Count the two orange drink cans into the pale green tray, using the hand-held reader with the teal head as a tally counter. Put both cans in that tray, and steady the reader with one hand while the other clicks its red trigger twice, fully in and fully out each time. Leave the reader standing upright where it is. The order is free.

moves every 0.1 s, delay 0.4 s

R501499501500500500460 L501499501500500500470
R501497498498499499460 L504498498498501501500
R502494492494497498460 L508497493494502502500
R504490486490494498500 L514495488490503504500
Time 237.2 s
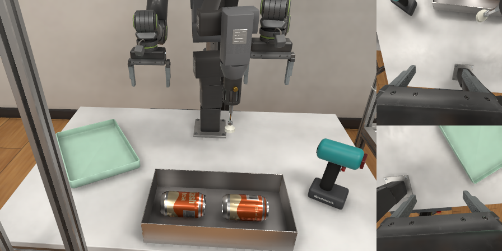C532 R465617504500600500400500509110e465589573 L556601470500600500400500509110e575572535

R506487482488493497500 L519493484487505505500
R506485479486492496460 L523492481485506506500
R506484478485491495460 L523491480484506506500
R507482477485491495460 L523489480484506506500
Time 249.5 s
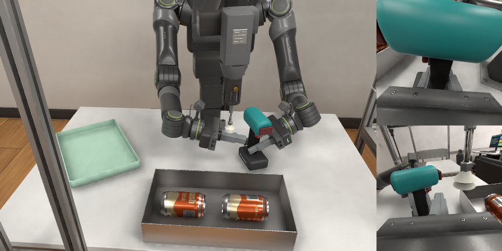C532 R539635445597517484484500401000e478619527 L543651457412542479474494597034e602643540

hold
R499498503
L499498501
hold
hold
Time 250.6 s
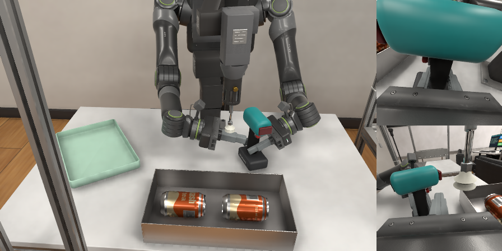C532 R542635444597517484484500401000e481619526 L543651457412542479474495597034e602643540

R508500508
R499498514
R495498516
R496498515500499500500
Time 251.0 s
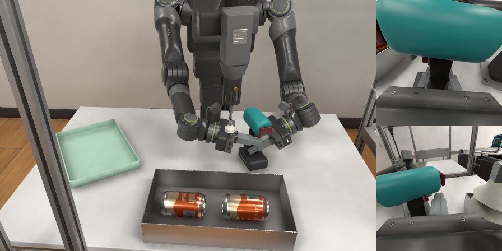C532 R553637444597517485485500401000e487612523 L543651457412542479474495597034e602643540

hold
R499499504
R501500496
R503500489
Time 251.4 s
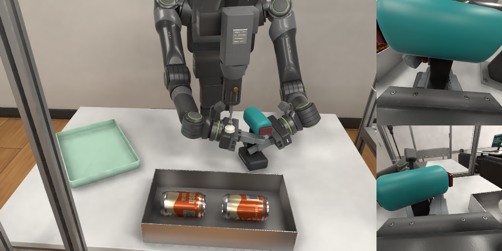C532 R554638448597517485485500401000e487622529 L543651457412542479475495597034e602643540

R502499492
R499497500
R496498511
R495498518
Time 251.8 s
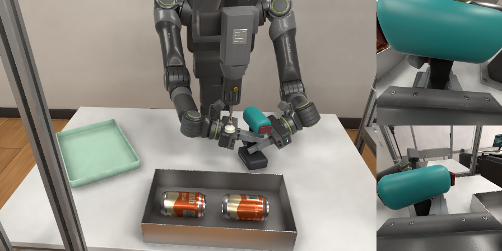C532 R554638447597517486486500401000e487616525 L543651457412542479474495597034e602643540

R496498514
R499498505
R502499496
R504499489
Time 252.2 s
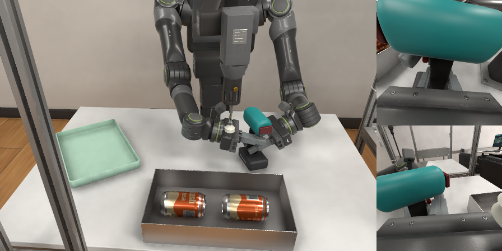C532 R554638447597518486486500401000e487621529 L543651457412542479475495597034e602643540

R503498492
hold
R498498503
hold
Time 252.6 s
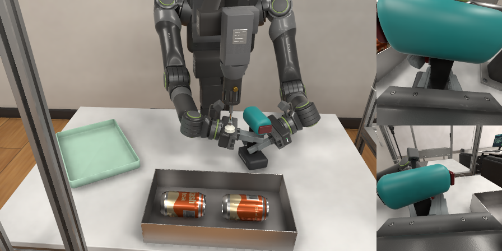C532 R554638447597517486486500401000e487616526 L543651457412542479474495597034e602643540

R497498503
R488496503
R476494503500501500536
R466493502501502500500
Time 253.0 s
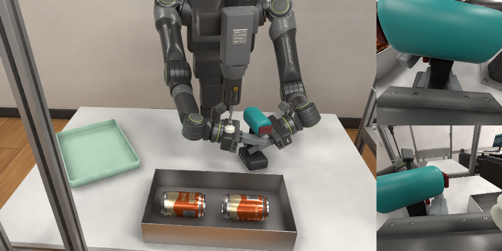C532 R555638445597517486486500401000e487614524 L543651457412542479475495597034e602643540

R462492501502504501500 L500498501
R464493499504508503500 L503492498
R470495497506511505500 L507486493500498500500
R474495495507513505500 L516486484500493500500
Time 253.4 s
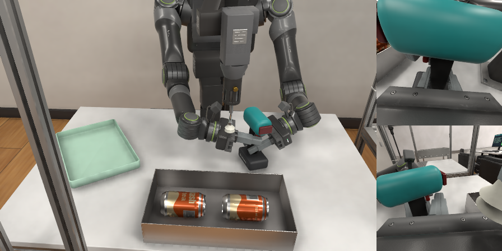C532 R548636445597518485484500401000e482619526 L543651457412542479475494597034e602643540

R474495495507515505500 L526490475499488500500
R474496495507515506500 L533492469499485500500
R473496495507515506500 L536492465499484500500
R473496495507515505500 L537494463499483499500
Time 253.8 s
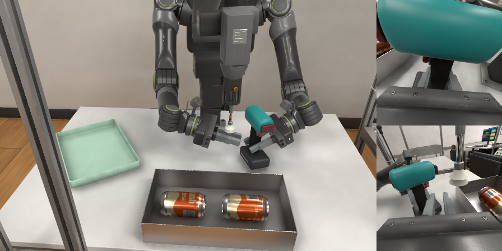C532 R533634443593525473471506404032e474627532 L545647454412542477472494596034e605641537

R473496495507514505500 L538497463500482499500
R473497495507514506500 L538499463500482500500
R473497496507515506500 L538501464499482500500
R472496496507515505500 L538503465499482500500
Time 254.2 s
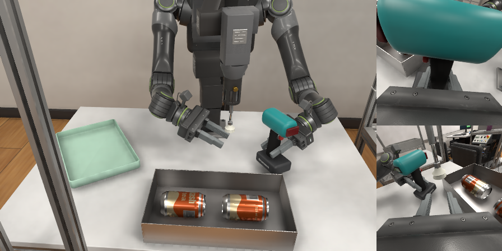C532 R521633440582537456449513415036e470631536 L560645439420542458451495587034e612636534

R472496496508514505500 L536505467500483500500
R472496496508514506500 L528506474500487499500
R472496497507514506500 L520506483500491499500
R472496497507515506500 L512507490500495500500
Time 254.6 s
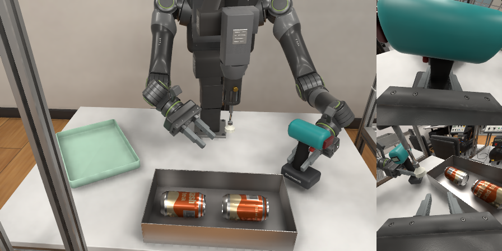C532 R509632438567549444430516430036e467632537 L577645422434542438430495571034e616630529

R472496497507515506500 L506508496
R472496497507514506500 L502504499
R471496498507514506500
R471497498508515506500
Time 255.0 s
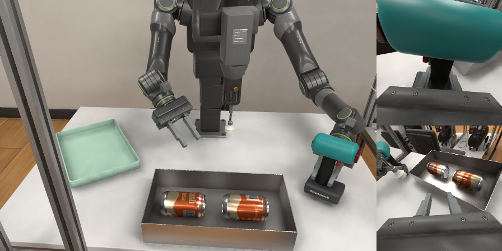C532 R497631436549561438415517449036e464630535 L588649411445542428419494558034e616625525

R472497498508515506500
R472496498507514506500
R471496498507514506500 L500499502500499499500
R472496499507514506500
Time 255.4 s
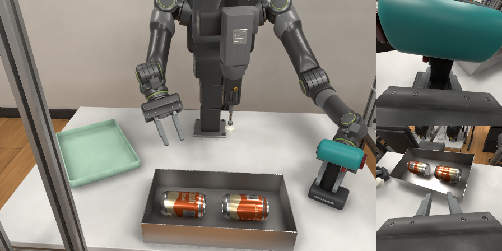C532 R484629434529572436405513472036e463626532 L589651410445542427419494558034e615624524

R475495499507514506500 L499499502500500499540
R480496500505511504500 L499500502500500499540
R486497500503507503500 L499500502500500499540
R492499501502504502500 L500500502500500500540
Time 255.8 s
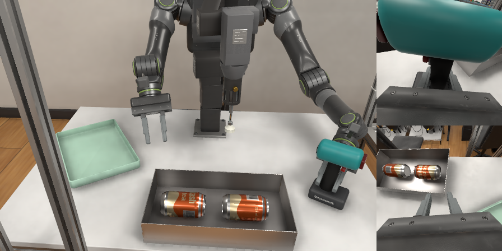C532 R472628433508580441400506494036e461620528 L589651410446542427418494557034e615625524

L500499502500500500537
hold
hold
L499498502
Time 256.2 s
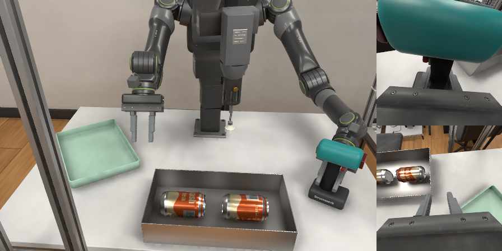C532 R464627432495584447400500509036e461616525 L589651410446542427418494557046e615625524

hold
R500499501
hold
hold
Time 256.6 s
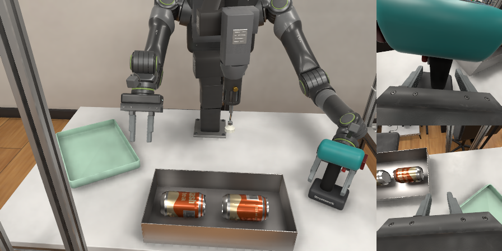C532 R464627432495585447400500510036e462616525 L590651410446542427418494557076e615625524

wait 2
L499498502
R499500500
hold
L499498502
R500499502
hold
L502496507500500500504
L509491515
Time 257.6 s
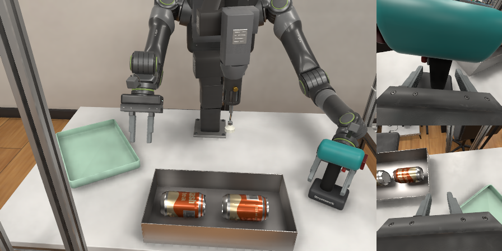C532 R464627432495585447400500510036e462615525 L589651410446542427418494557076e615625524

L515484524
L517477531500499500500
L510471531501495499500
L495463524502491498500
L483458519502488498500
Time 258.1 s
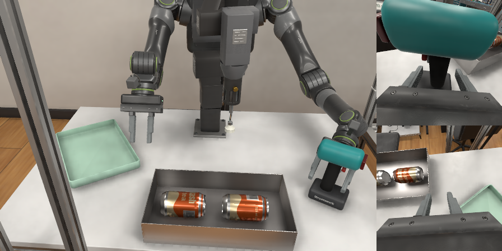C532 R464627432495585447400500510036e462616525 L592649414446542427418494557076e621629530

L479456517502486497500
L479456516503485497500
L479455516503485498500
L479455516502485498500
